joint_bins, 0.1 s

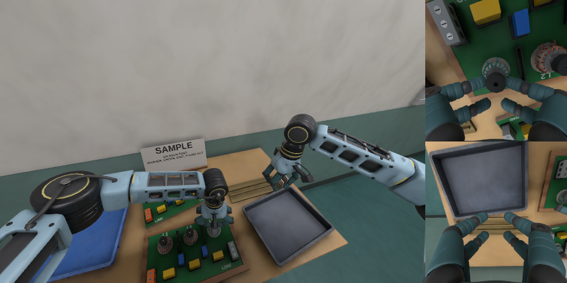R joints 72 72 -64 117 90 -101 -52, 415 -305 176, 0 0 -100, -9 100 0, 24, tips 19 -20 131, 19 20 131, -19 20 131, -19 -21 131. L joints 85 3 -103 89 -95 76 166, 389 -70 38, 0 0 -100, 19 98 0, 23, tips 19 19 109, 19 -20 109, -19 -15 109, -19 15 109. Torso joints 653. Base. Camera 140 -18 590, 80 -15 -58, -19 -98 0

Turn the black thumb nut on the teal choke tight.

128 128 128 128 128 128 128 56 128 128 128 128 128 128 128 128 128 128 128 128 128 128 128 128 128 128 128 13 128 126 127 128 131 127 128 131 127 128 125 127 128 128 128 128
